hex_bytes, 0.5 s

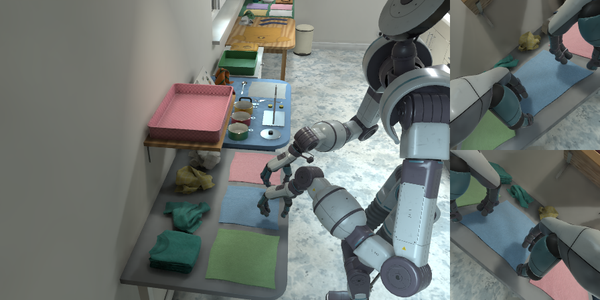R 220 1088 1348, 0 100 1, -100 0 -3, 45, tips 21 25 153, 30 91 154, 6 91 154. L 195 1090 1168, 0 100 -1, 95 0 -31, 45, tips 21 -26 154, 30 -90 155, 6 -91 154. Base. Camera 1892, -1 56 83, 100 1 0

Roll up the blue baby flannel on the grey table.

8458128A3800800800C0880C8B97E38007A07F98007C47F37F37F18A3800800800BE08107687E68008657F38008307F7800800800
